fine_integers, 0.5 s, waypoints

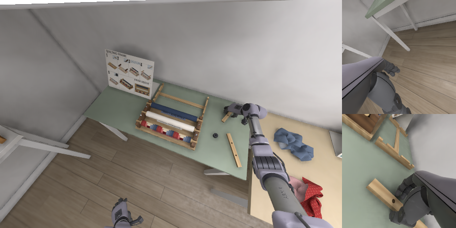R 564 -517 822, 12 -17 -98, 80 60 -1, 37, tips 15 21 125, 23 73 125, 5 73 125, -11 40 66, -27 38 60. L 84 265 753, -25 5 -97, -87 -45 20, 96, tips 15 12 123, 26 -105 124, 5 -106 125, -16 -106 122, -40 -102 103. Base. Camera 224 -10 1597, 47 -7 -88, -16 -99 0
56379,-51745,82196,13271,26398,-1481,3676,1507,2104,12466,2281,7285,12523,500,7276,12497,-1131,4018,6625,-2702,3753,5998,8420,26510,75286,25790,-15907,-3777,9600,1502,1199,12308,2592,-10542,12444,500,-10619,12530,-1612,-10637,12167,-3972,-10203,10318,0,0,0

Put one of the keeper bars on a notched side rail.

56379,-51745,81596,13267,26331,-1316,3726,1507,2047,12497,2271,7331,12533,500,7244,12505,-1139,4001,6559,-2704,3755,6024,8421,26548,75301,25894,-15842,-3592,9600,1500,1195,12310,2592,-10540,12445,500,-10616,12531,-1612,-10637,12167,-3972,-10201,10319,2,34,3
